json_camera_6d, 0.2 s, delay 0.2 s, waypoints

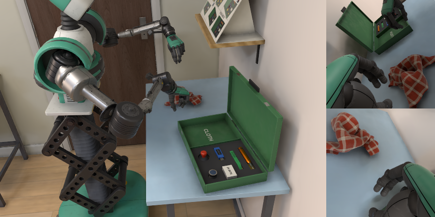R 70 -9 1398, 6 83 55, 70 -43 57, 28, tips 15 25 125, 24 68 126, 6 68 125, -10 40 66, -21 39 59. L 72 -265 1635, 21 90 39, -31 -31 90, 28, tips 15 -25 124, 23 -68 125, 6 -68 125, -10 -40 66, -21 -39 60. Base. Camera 855, -7 -84 -54
{"right": {"position": [0.070, -0.009, 1.398], "rotation": [-0.709, -0.353, 0.611, 0.702, -0.431, 0.567], "gripper": 0.028, "thumb": [0.015, 0.025, 0.125], "index": [0.024, 0.068, 0.126], "middle": [0.006, 0.068, 0.125], "ring": [-0.010, 0.040, 0.066], "little": [-0.021, 0.039, 0.059]}, "left": {"position": [0.072, -0.265, 1.635], "rotation": [-0.926, 0.310, -0.215, -0.312, -0.311, 0.898], "gripper": 0.028, "thumb": [0.015, -0.025, 0.124], "index": [0.023, -0.068, 0.125], "middle": [0.006, -0.068, 0.125], "ring": [-0.010, -0.040, 0.066], "little": [-0.021, -0.039, 0.060]}, "base": [0.000, 0.000, 0.000]}

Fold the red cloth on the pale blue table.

{"right": {"position": [0.040, -0.073, 1.500], "rotation": [-0.823, -0.273, 0.497, 0.564, -0.496, 0.660], "gripper": 0.027, "thumb": [0.015, 0.026, 0.125], "index": [0.024, 0.069, 0.125], "middle": [0.006, 0.068, 0.125], "ring": [-0.010, 0.040, 0.066], "little": [-0.022, 0.039, 0.059]}, "left": {"position": [0.095, -0.217, 1.631], "rotation": [-0.976, -0.001, 0.219, 0.195, -0.463, 0.865], "gripper": 0.028, "thumb": [0.015, -0.025, 0.124], "index": [0.024, -0.067, 0.124], "middle": [0.006, -0.067, 0.124], "ring": [-0.010, -0.041, 0.066], "little": [-0.021, -0.039, 0.060]}, "base": [0.000, 0.000, 0.000]}
